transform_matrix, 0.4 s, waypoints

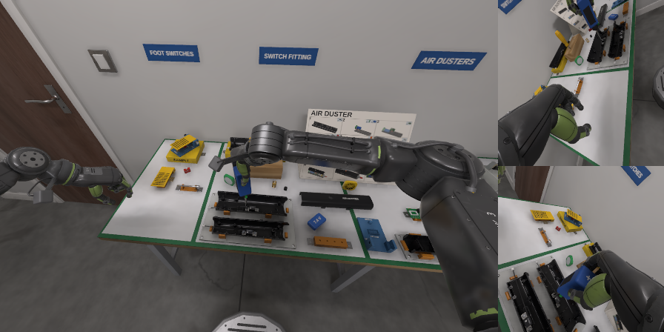R 482 58 214, 2 -2 -100, 86 50 1, 34, tips 22 23 124, 20 73 126, 4 72 126, -13 59 119, -28 88 110. L 420 442 146, 0 1 -100, -63 77 1, 18, tips 15 -24 124, 15 -70 125, 6 -43 74, -10 -40 66, -22 -39 60. Base. Camera 105 9 634, 71 5 -70, 7 -100 0
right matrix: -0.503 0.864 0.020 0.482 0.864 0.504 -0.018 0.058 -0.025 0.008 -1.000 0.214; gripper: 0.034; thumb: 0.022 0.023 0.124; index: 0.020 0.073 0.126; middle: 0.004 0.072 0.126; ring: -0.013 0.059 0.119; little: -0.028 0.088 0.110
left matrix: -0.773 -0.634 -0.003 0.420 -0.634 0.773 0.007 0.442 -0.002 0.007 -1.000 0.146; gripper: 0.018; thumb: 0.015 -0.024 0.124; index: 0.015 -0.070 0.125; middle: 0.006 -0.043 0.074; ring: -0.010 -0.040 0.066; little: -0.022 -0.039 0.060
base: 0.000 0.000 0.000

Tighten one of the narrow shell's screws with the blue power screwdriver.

right matrix: -0.390 0.921 0.015 0.483 0.921 0.390 -0.022 0.058 -0.026 0.005 -1.000 0.218; gripper: 0.020; thumb: 0.016 0.064 0.106; index: 0.020 0.044 0.116; middle: 0.005 0.057 0.120; ring: -0.012 0.057 0.118; little: -0.028 0.089 0.110
left thumb: 0.015 -0.023 0.124
